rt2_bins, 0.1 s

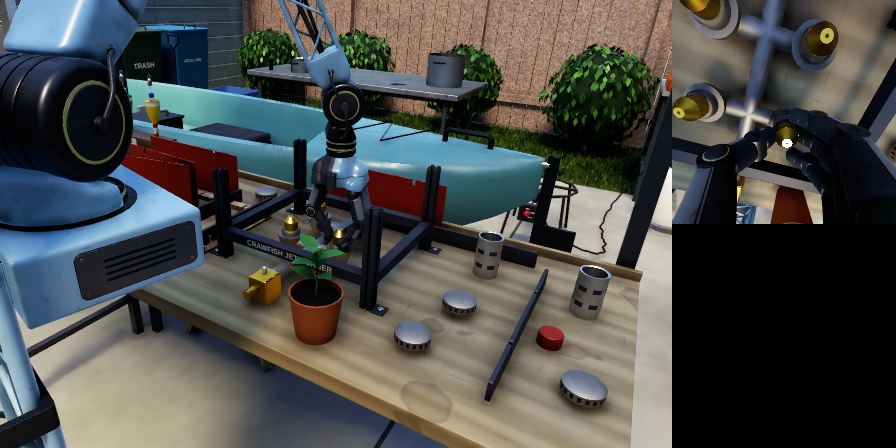R 570 28 93, 1 1 -100, 47 -88 0, 24, tips 0 -21 175, 30 15 176, 0 26 179, -30 14 176. Base. Camera -96 -614 544, 65 63 -42, 71 -71 3

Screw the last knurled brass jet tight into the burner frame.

0 129 128 128 128 128 91 240 128 128 128 128 128 128 128 128 128 128 128 128 128 128 128
